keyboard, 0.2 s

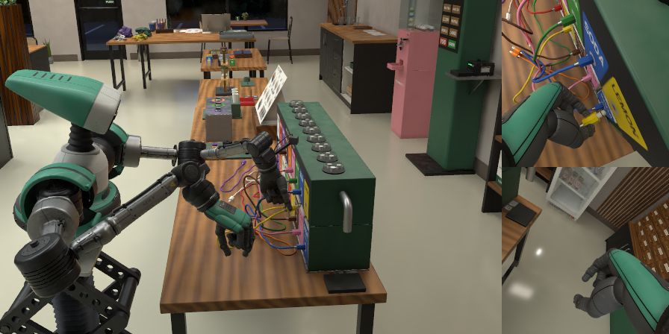R -43 612 1054, 1 100 0, 99 -1 -13, 14, tips 15 27 124, 15 67 125, 7 43 74, -10 40 66, -21 39 59. L 105 679 1428, 40 78 -48, 5 -54 -84, 4, tips 14 -33 124, 16 -58 125, 6 -45 62, -10 -43 56, -22 -42 51. Base. Camera 875, -1 36 93, 100 2 0

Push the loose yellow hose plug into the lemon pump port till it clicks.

L> d8 r1 w2 x4
